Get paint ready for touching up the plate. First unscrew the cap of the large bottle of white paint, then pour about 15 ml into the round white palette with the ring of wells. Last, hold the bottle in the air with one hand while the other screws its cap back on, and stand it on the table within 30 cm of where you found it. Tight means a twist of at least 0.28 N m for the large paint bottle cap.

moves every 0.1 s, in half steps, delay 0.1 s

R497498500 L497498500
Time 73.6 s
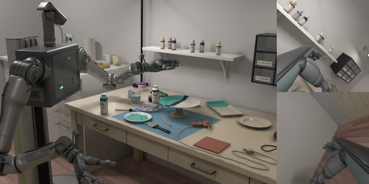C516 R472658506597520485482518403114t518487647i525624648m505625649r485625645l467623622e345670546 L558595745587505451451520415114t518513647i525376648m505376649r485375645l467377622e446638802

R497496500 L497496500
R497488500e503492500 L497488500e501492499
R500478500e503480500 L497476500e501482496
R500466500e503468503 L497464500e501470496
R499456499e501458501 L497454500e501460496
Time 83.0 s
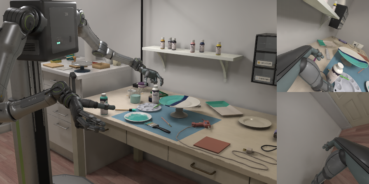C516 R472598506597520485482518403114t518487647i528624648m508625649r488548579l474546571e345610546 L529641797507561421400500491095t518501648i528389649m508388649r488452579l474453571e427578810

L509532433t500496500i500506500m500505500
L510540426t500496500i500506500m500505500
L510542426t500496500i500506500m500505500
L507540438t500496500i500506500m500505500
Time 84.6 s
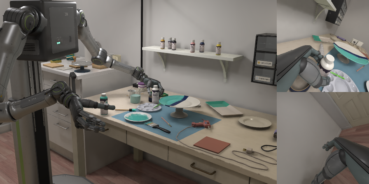C516 R472598506597520485482518403114t518487647i528624648m508625649r488548579l474546571e345609546 L532654776507561421400500491048t518480648i528415649m507413649r488452579l474453571e428590800

Lt500499500i500499500m500501500
Lt501484498i499507499m500507498r500500498l500500499
Lt502469492i499516497m500514495r500500496l501500497
Lt503458486i498521494m499521492
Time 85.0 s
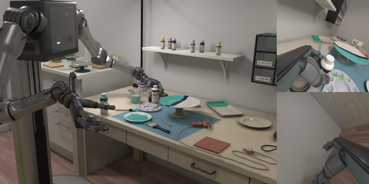C516 R472598506597520485482518403114t518487647i528624648m508625649r488548579l474546571e345609546 L532654776507561421400500491043t518477648i528416649m508415649r488452577l474453570e428590800

Lr500500496l501499497
Lt503459486i497522494m499523492r500500497l501499497
Lr500500497
Li498522494r500499497l500499497
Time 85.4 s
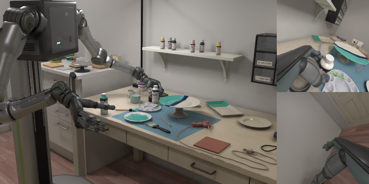C516 R472598506597520485482518403114t518487647i528624648m508625649r488548579l474546571e345609546 L532654776507561421400500491041t518475648i527417649m507416649r488452573l475452566e428590800

hold
Li498521494r500499497l500500497
L496496499r500499497l500499497
L496494499
hold
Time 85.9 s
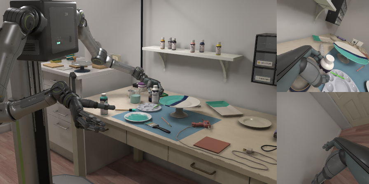C516 R472598506597520485482518403114t518487647i528624648m508625649r488548579l474546571e345610546 L532654776507562421400500491041t518475648i528418649m507416649r488451568l474451562e427590800

Lt504458485r499499498l500499499
hold
hold
R503498506t500503501i500494501m500497500 L497484500r500498499
R507496513500498503500t500507501i500491501m500493500 L497466500
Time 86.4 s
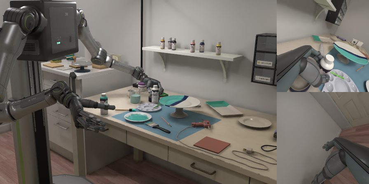C516 R473598506597520485482518403114t518488647i528622649m508624649r488548579l474546571e346610546 L532653776507561421400500491040t518475648i528418649m507416649r488450567l474450561e427589801

R520492525500498508500t500510501i500489500m500490500 L497434500
R530488538499496513500t500511500i500490500m500489500 L499406499
R540484550500496517500t500510500i500490500m500489500 L499378496
R546484559500494517500t500510500i500490500m500489500 L498362487
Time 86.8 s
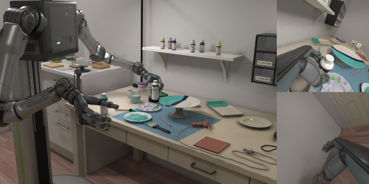C516 R478597513595527487482516403091t518501648i528608649m508611649r488548579l474546571e354613551 L532639776507562422400500491040t518475648i528418649m507416649r488449566l474450560e423582808

R551482563500494520500t500510500i500496500m500489500 L502362460500504497500
R552484564500492520500t500504500i500496500m500495500 L507374429501506496500
R553484563500492520500t500504500i500497500m500496500 L511398397500508494500
R552484561500492520500i500498500 L515422375501510493500
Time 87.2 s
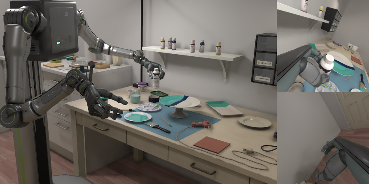C516 R487594524592538491484514402075t518509648i528601649m507601649r488548579l474546571e371618560 L533617766506563422400502494040t518475648i528418649m507416649r488449566l474450560e421570816

R552482561500494520500t500517499i500493500m500491499r500501497l501501498 L516444363501512493500
R552482564500494520500t500501500i500499500m500499500r501500500l501500500 L517458355501512493500
R552482564500494520500t500508500i500496500m500497500r500500499l501500500 L519470354501512493500
R552482564500494520500t500493500i500503500m500504501r500500501l500500501 L517476353503512491500
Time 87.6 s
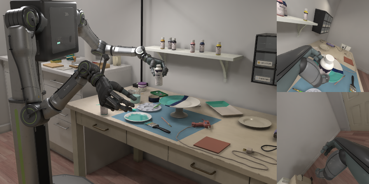C516 R497592536587549494486512402063t518516648i528598649m507597649r488548578l475546571e389620573 L537610741503563423400506501040t518475648i528418649m507416649r488449566l474450560e428579809

R551482563500494520500i500502500 L519484351503512491500
R551482563500494520500m500503500 L517488350503512491500
R552482564500492520500 L517494350503510491500
R552482564499492518500 L517496350503510491500
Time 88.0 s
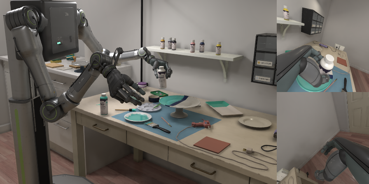C516 R506590548580560497488511401070t518512648i528599649m507600649r488548578l474547571e406617585 L540608715501565424401511508040t518475648i528418649m507416649r488449566l474450560e437594791

R552482564499494518500 L517498350503512491500
R552482564500494520500 L519498351504512493500
R553482563500494520500 L517500353506512491500
R553484563500492520500 L516500351506512491500
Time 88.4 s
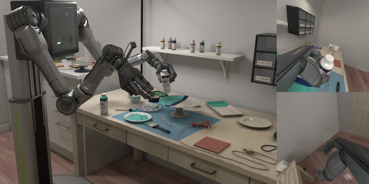C516 R516587559572569500491509401070t518512648i528599649m507600649r488548578l474547571e421611597 L544609689498566425402515516040t518475648i528418649m507416649r488449566l474450560e446606766

R553484563500492520500 L517498350503512491500
R552482564499494521500 L517498350503512491500
R553482563499494521500 L517498350503510491500
R555482564500494520500 L516500351504510493500
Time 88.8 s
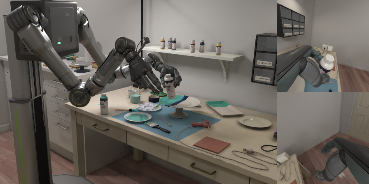C516 R525585571563578502494507400070t518512648i528599649m507600649r488548578l474547571e433603605 L548610662496568427405519523040t518475648i528418649m507416649r488449566l474450560e452611740

R553482563500492520500 L516498351504510493500
R553484563500492520500 L516498351504512490500
R555484561499492521500 L516500351504512490500
R558484561499494521500 L517500353503512491500
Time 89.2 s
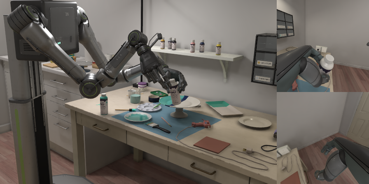C516 R535583582552585504497507400070t518512648i528599649m507600649r488548578l474547571e444593610 L551611636494570429408523531040t519475648i528418649m507416649r488449566l474450560e457609715

R559486560500494523500 L519500351503510491500
R559488554500492523500 L517500353504510493500
R550498526500492520500 L516500354503510491500
R535508495502494516500 L516498360503510491500
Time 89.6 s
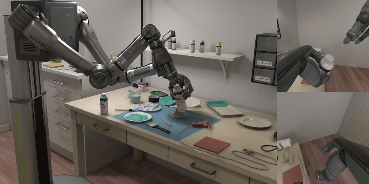C516 R546582592539592505500506400070t518512648i528599649m507600649r488548578l474547571e454582611 L554611609492572431411526538040t519475648i528418649m507416649r488449566l474450560e463601696

R516516469 L513498377503508491500
R504516459 L511498399504506493500
R495512465500498500500 L509498431503504494500
R494508477 L506496459
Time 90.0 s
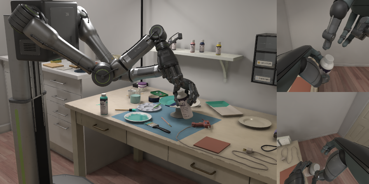C516 R548585586535593507501507400070t518512648i528599649m507600649r488548578l474547571e456581605 L557612589491573433414529543040t519475648i528418649m507416649r488449566l474450560e469592683

R496502490 L503496483
hold
hold
hold
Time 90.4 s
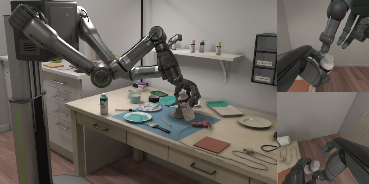C516 R548586584535593507502506400070t518512648i528599649m507600649r488548578l474547571e456581604 L557612587491573433415529543040t519475648i528418649m507416649r488449566l474450560e470590682

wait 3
R496496501
R493496502
hold
hold
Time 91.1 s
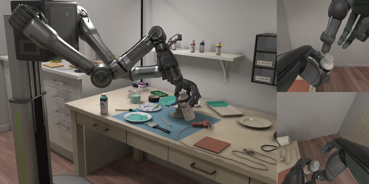C516 R547586584535593507502506400070t518512648i528599649m507600649r488548578l474547571e455581604 L557612587491573433415529543040t519475648i528418649m507416649r488449566l474450560e470590682

hold
R501506504t500503500i500499500m500498500
R506518506499500501500t500506500i500495500m500495500
R513532507m500495500
R516540507496502501500t500505500i500495500m500495500
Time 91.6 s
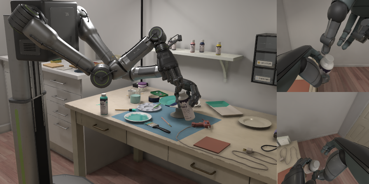C516 R548588585535594506502506400063t518516648i528597649m507597649r488548578l474547571e455582604 L557612587491573433415529543040t519475648i528418649m507416649r488449566l474450560e470590682

R516542507t500504500i500495500m500495500 Lt502458486
R513540504i500495500m500495500
R509530503t500503500i500495500m500495500
R504518501t500504500i500494500m500495500
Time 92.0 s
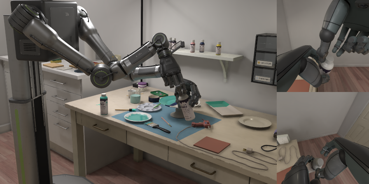C516 R551595586534594504501504400053t518520648i528590649m507591649r488548578l474547571e454582605 L558612587491573433415529543040t518475648i528418649m507416649r488449566l474450560e470590682

R500508500i500494500m500495500
Rt500504500i500494500m500495500
Rt500504500i500494500m500495500
Rt500504500i500494500m500495500
